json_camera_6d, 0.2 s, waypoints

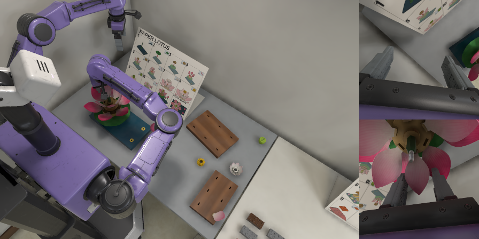R -334 -145 1119, -18 23 96, -92 30 -25, 48. L -276 -375 1182, -7 53 85, 0 85 -53, 94. Base. Camera 1085, 7 -52 -85
{"right": {"position": [-0.334, -0.145, 1.119], "rotation": [0.344, 0.925, -0.163, -0.922, 0.300, -0.246], "gripper": 0.048}, "left": {"position": [-0.276, -0.375, 1.182], "rotation": [0.997, 0.039, 0.061, -0.001, 0.850, -0.527], "gripper": 0.094}, "base": [0.000, 0.000, 0.000]}

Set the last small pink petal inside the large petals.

{"right": {"position": [-0.334, -0.145, 1.119], "rotation": [0.345, 0.925, -0.163, -0.922, 0.300, -0.246], "gripper": 0.048}, "left": {"position": [-0.276, -0.375, 1.182], "rotation": [0.997, 0.039, 0.061, -0.001, 0.850, -0.527], "gripper": 0.094}, "base": [0.000, 0.000, 0.000]}
